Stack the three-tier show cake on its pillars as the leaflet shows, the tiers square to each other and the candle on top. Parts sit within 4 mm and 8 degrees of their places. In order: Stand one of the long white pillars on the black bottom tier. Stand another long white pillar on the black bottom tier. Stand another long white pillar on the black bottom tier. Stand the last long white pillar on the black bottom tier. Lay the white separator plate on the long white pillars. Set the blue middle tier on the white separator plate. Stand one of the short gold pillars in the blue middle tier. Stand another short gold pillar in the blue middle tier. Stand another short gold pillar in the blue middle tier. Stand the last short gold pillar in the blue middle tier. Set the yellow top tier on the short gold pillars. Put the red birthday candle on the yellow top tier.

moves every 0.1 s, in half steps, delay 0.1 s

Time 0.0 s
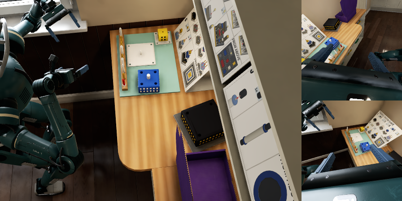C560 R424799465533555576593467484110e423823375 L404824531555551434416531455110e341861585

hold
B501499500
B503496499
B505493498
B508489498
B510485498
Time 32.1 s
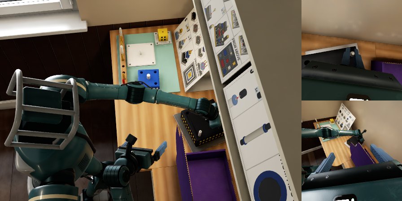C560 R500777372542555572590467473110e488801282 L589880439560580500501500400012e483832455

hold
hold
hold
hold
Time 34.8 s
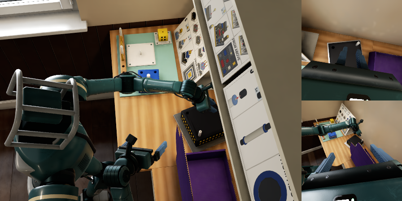C560 R500777372542555572590467473110e488801282 L569853448560580504507500400028e474837470

L396512552500494500500e419534565
L397514554501494502500e415526560
L400514557501494502500e411516561
L402514560500494500500
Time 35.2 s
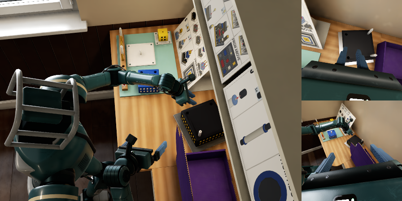C560 R500777372542555572590467473110e488801282 L547855459560580507511500401028e457844485

L405514563498494501500
L406514568498494501500
L409514572500494500500
L413514577500494500500
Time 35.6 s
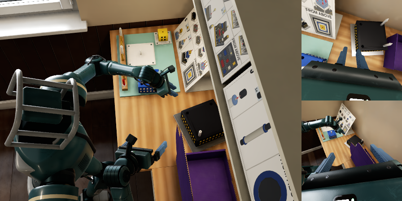C560 R500777372542555572590467473110e488801282 L526858472560580509515499401028e435842498

L421512578500494500500e389470530
L429512582501494502500e398498503
L434514591501494502500e402498494
L437514599500494500500e410498488
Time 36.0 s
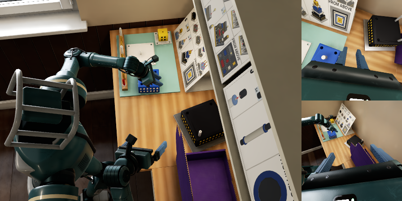C560 R500777372542555572590467473110e488801282 L510860489559580511519499402028e411837505

L439514600500494500500
L440514602501494502500
L439514600501490502500
L439514600502488499500
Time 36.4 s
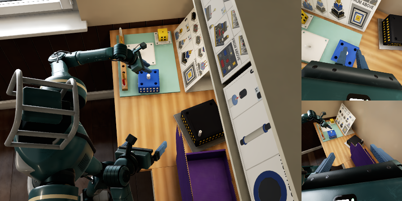C560 R500777372542555572590467473110e488801282 L498863510559580513523499403028e394838501

L439514600502484499500
L439514600500482500500
L440514599500482500500
L440514599502482499500
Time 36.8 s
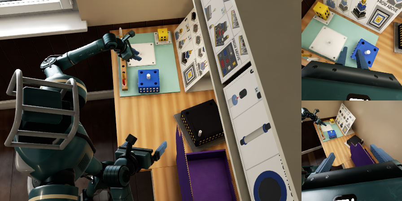C560 R500777372542555572590467473110e488801282 L485865532558579520534499406028e385841495

L440514599502482499500
L440512599502482499500
L440512599500482500500
L440514599500482500500
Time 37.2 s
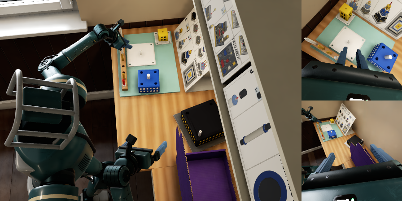C560 R500777372542555572590467473110e488801282 L472868553556578528546499411028e382841494

L442514598502482499500
L443516597502482499500
L448522593502482499500
L456530587502484499500
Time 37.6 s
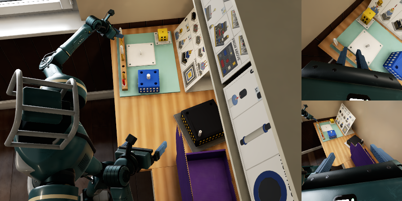C560 R500777372542555572590467473110e488801282 L459871574552578535557498418028e384839496

L474532561501488502500
L491528535501492502500
L498516514
hold
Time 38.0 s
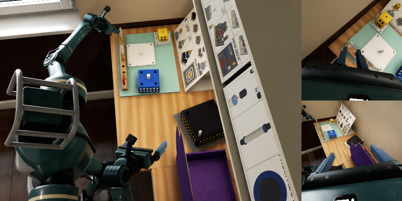C560 R500777372542555572590467473110e488801282 L454878586549578539563499422028e389838499

hold
hold
hold
Le514520492
L502500499e529536485
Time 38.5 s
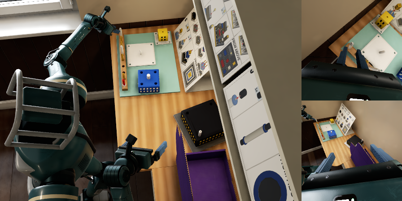C560 R500777372542555572590467473110e488801282 L454878586549578539563499422028e389838499

Le538540484
L503502500e542536485
L502502499e545534486
Le546532487
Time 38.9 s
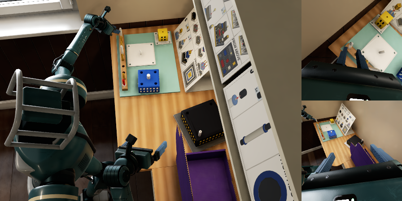C560 R500777372542555572590467473110e488801282 L455878586549578539563499422028e397845496

L502500499e549528488
L502502499e551522488
Le540512492
hold
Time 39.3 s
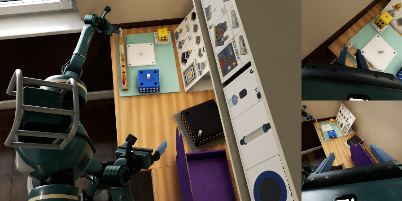C560 R500777372542555572590467473110e488801282 L455878586549577540563499423028e407851493

hold
L505510509
L510520520
L520532525
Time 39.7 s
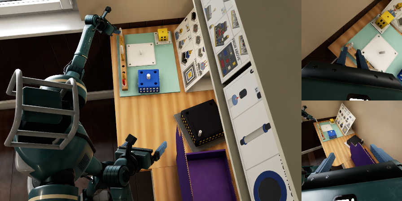C560 R500777372542555572590467473110e488801282 L455879587549578540563499423028e409852493

L527538525
L525534519
L520524513500500500481
L510512507
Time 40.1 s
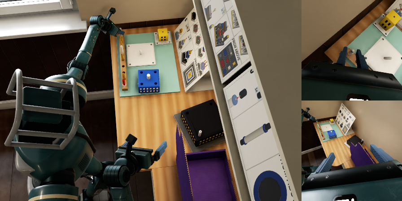C560 R500777372542555572590467473110e488801282 L460886592549578539563499423028e414848497

L502502503
hold
hold
hold
L500500497499500498496
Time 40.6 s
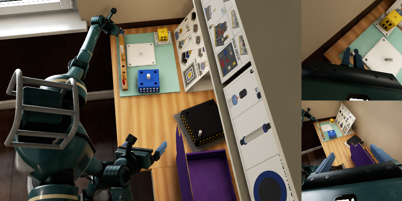C560 R500777372542555572590467473110e488801282 L461887593549578540563500423012e415847498

hold
hold
hold
L500486500
L502466499
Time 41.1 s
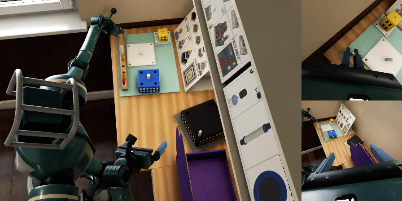C560 R500777372542555572590467473110e488801282 L461887593549577540563499423012e415847498

L503434498500504500500e498492507
L508410494500506500500e499486511
L520398487500508500500e501482514
L535404473500510500500e504486512
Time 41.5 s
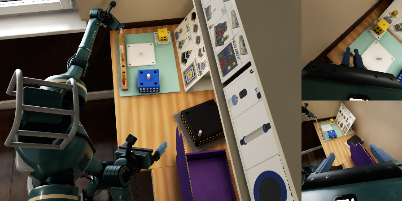C560 R500777372542555572590467473110e488801282 L462872592550577538561499421012e414845499

L557428459500510500500
L576454444500510500500
L586480434499510498500
L587494430499510498500
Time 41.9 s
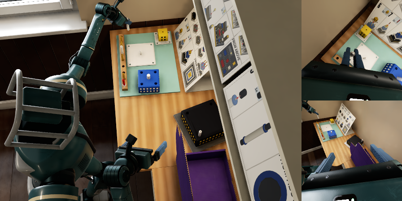C560 R500777372542556572590467473110e488801282 L475858582553578535555500417012e416845500

L586502428499510498500e530522480
L585502427500512500500e533520480
L585502424500512500500e531518481
L583502424500510500500e528516481
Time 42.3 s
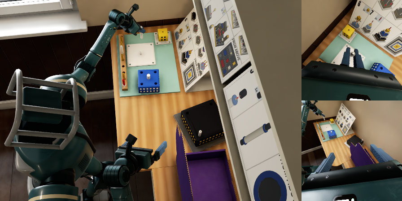C560 R500777372542555572590467473110e488801282 L494858566555578530549500413012e422849496

L580502421499510498500e530516480
L579502419499510498500e529512482
L576502419500510500500e515502493
L575502417500510500500e516500495
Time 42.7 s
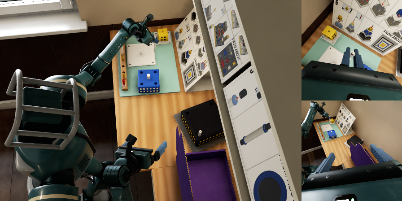C560 R500777372542556572590467473110e488801282 L511859549557578526542499409012e428852492

L574500415499512498500e529504488
L574502413499512498500e535506483
L572500414502510499500e528496494
L570502413500510500500e531494494
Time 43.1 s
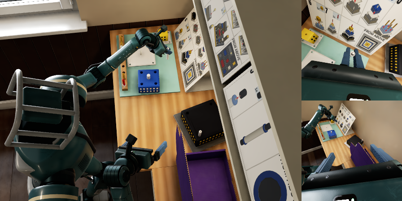C560 R500777372542556572590467473110e488801282 L527859530559578521535499406012e434852490

L568500412499510498500e539496488
L570502411499510498500e538492491
L568502412502512499500e541488491
L568502412500512500500e544482491
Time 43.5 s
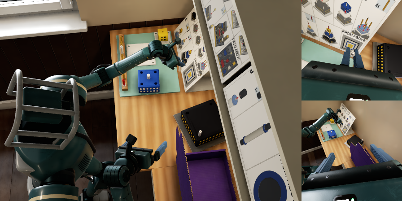C560 R500777372542555572590467473110e488801282 L542860511561577517528499404012e441851488

L570502411499510498500e551486481
L568500412499510498500e553484480
L565502414500510500500e551482478
L561500422500510500500e548478481
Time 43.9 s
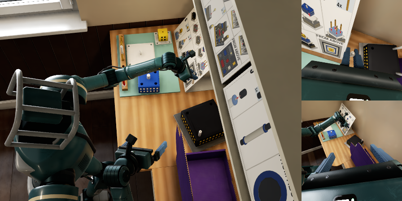C560 R500777372542555572590467473110e488801282 L557860492562577512520499402012e452848485

L546500442e536478488
L528500464500504500500e522486493
L512500483
hold
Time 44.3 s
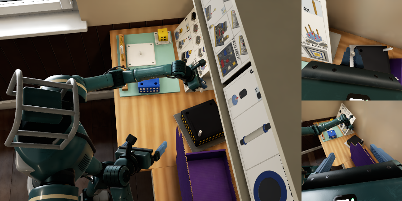C560 R500777372542555572590467473110e488801282 L565861481562578510516499401012e460843482

hold
hold
L510500490
L524502476e518488491
L541508458e532480483
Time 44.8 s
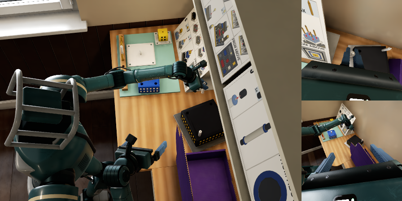C560 R500777372542555572590467473110e488801282 L567860479562578510516499401012e461843481

L549512449e539476475
L543524454e532482476
L528534471e517492482
L512534486e504502492
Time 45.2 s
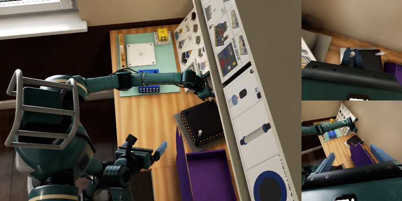C560 R500777372542555572590467473110e488801282 L576865470562578510516499401012e469839476

L502528496e497502502
L500530500e496500508
L501536502e495502504
L500542500
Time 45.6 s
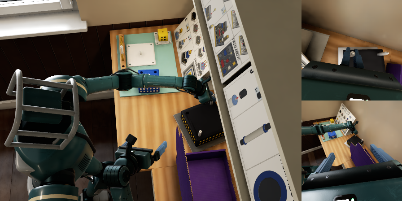C560 R500777372542555572590467473110e488801282 L577871469562578510516500401012e469839476

L499542498
L499534498
L500524500
L500514500
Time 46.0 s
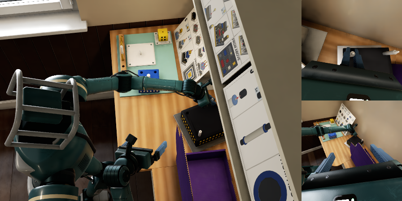C560 R500777372542555572590467473110e488801282 L577879469562578510516499401012e468841475

hold
hold
L500502500500500500516
hold
hold
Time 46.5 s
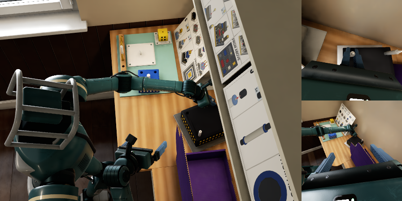C560 R500777372542555572590467473110e488801282 L577880469562578510516499401015e468841474

hold
L499490498
L493478498
L486454501500498500500
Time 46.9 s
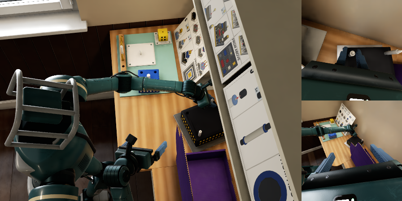C560 R500777372542555572590467473110e488801282 L577880469562578510516499401028e468841475

L475428504500492500500
L461418515500488500500
L440430534498482501500
L425456553498480501500
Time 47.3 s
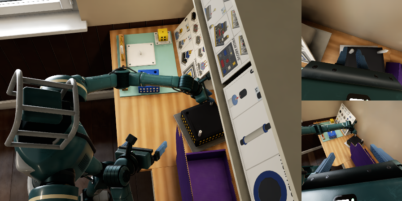C560 R500777372542555572590467473110e488801282 L571866470562577513521499402028e466839480

L416482565500480503500
L410502570500480503500
L408512571498478501500
L408514571498478501500e418498548
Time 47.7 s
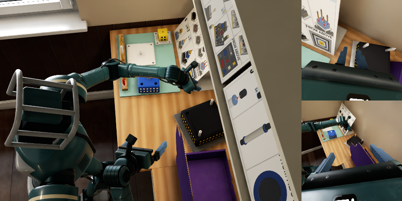C560 R500777372542555572590467473110e488801282 L554861483559578521535499406028e453839492

L411516571500480503500e417492543
L411516571500482503500
L409516572500482503500
L410514570498486501500
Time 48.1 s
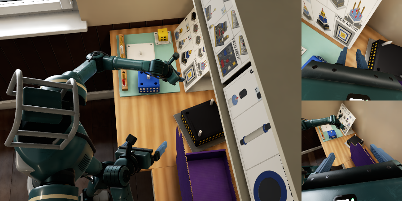C560 R500777372542555572590467473110e488801282 L535864497554579529548499412028e434837502

L411512568498492501500
L422510560500496503500e422400543
L441508545500496503500e446412529
L454508533e456454511
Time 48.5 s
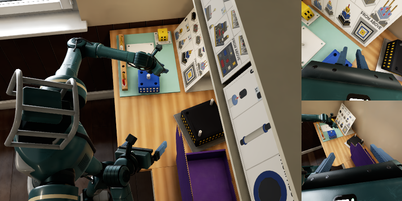C560 R500777372542555572590467473110e488801282 L516867511552579532554498416028e415821512

L459508529e456506496
L451510535500498503500e445546482
L431512551500496503500
L415514563500494503500
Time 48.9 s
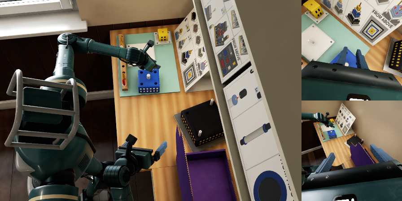C560 R500777372542555572590467473110e488801282 L507868518551580532555498417028e405820511

L408514568500494503500
L410514570500494503500
L410514570500494503500
L410514567500496503500
